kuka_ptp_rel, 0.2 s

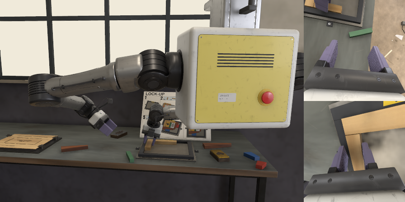R joints 60 -9 -88 69 -137 74 96, 497 199 889, 31 16 -94, -20 -95 -23, 35. L joints 47 76 -67 95 129 -73 81, 413 393 978, -15 -74 -66, -98 20 0, 70. Torso joints 411. Base. Camera -685 307 1288, 98 -10 -15, -10 -100 1

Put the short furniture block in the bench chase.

R: PTP_REL {A1 0.03, A2 -0.27, A3 0.04, A4 -0.39, A5 0.03, A6 -0.09, A7 -0.10}
R: GRIP(33.9)
L: PTP_REL {A1 0.04, A2 0.02, A3 0.02, A4 -0.09, A5 0.00, A6 -0.10, A7 -0.04}
